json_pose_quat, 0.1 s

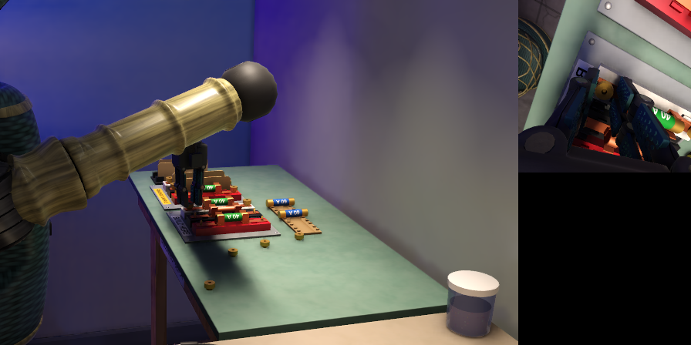R 614 315 59, 0 0 -100, 100 7 0, 26. Base. Camera -19 -1398 621, 42 87 -26, 90 -43 3
{"arm": {"position": [0.614, 0.315, 0.059], "rotation": [0.003, 0.683, 0.731, -0.001], "gripper": 0.026}, "base": [0.000, 0.000, 0.000]}

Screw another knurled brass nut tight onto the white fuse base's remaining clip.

{"arm": {"position": [0.615, 0.315, 0.058], "rotation": [0.003, 0.497, 0.868, 0.000]}}
